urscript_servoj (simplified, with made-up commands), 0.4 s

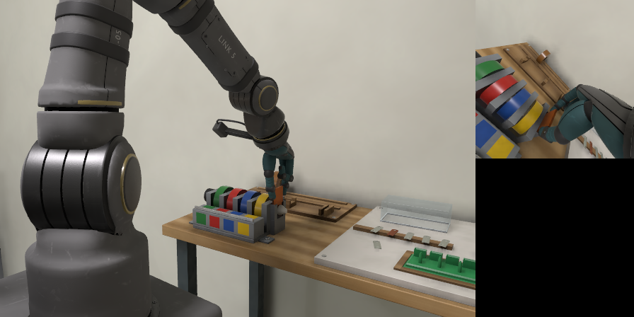R joints -35 6 -34 125 16 14 -15, 480 29 72, -1 -1 -100, 100 5 -1, 18, tips 13 17 104, 13 58 105, 6 37 53. Torso joints 516. Base. Camera -190 -418 301, 76 62 -20, 63 -77 0
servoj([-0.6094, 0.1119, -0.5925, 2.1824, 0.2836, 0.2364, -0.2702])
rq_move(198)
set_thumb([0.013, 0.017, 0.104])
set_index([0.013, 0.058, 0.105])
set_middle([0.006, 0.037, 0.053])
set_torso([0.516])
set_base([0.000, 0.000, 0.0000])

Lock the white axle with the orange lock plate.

servoj([-0.6085, 0.1135, -0.5899, 2.1853, 0.2872, 0.2317, -0.2719])
rq_move(182)
set_thumb([0.012, 0.013, 0.104])
set_index([0.013, 0.061, 0.106])
